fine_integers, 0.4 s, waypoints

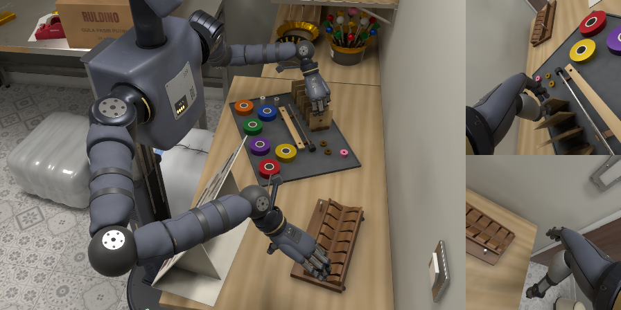R 539 -226 211, 0 0 -100, 100 5 0, 96, tips 15 -23 117, 21 117 118, 4 118 119, -12 118 115, -28 114 95. L 366 477 104, 13 11 -98, -62 78 0, 13, tips 15 -33 124, 23 -61 126, 6 -61 125, -10 -40 66, -22 -39 59. Base. Camera 698 -834 1170, -33 64 -69, 90 43 -4
53852,-22648,21137,21654,22737,-14,9600,1541,-2285,11653,2106,11699,11764,394,11771,11887,-1233,11831,11533,-2773,11358,9547,36605,47684,10384,-9778,28111,904,1343,1475,-3251,12446,2345,-6086,12581,594,-6101,12541,-972,-4036,6576,-2155,-3931,5947,0,0,0

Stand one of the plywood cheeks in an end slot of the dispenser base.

53881,-22616,21121,21655,22736,-24,9600,1544,-2303,11644,2108,11612,11761,395,11774,11881,-1231,11828,11538,-2866,11462,9444,36683,47578,8733,-9784,28100,885,0,1484,-4178,12450,2350,-5107,12589,593,-5216,12542,-976,-4032,6566,-2108,-3911,5866,3,0,0
